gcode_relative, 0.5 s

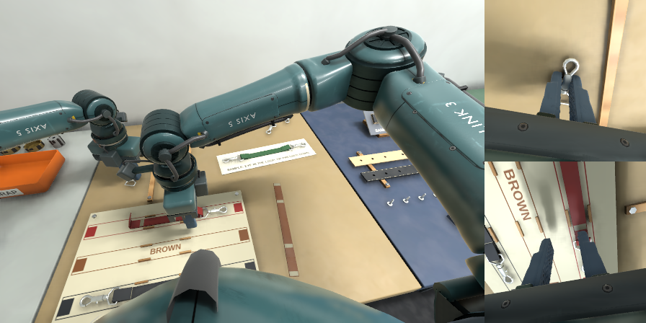R 353 56 54, 0 0 -100, 100 3 0, 32. L 530 222 12, 0 0 -100, -25 -97 0, 11. Base. Camera 109 -13 446, 69 -12 -71, -16 -99 0

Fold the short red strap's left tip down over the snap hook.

T1 G91 G1 X-0.3 Y7.9 Z-25.9
T2 G91 G1 X0.0 Y0.0 Z0.0 A0.0 B0.0 C0.0 S0.0
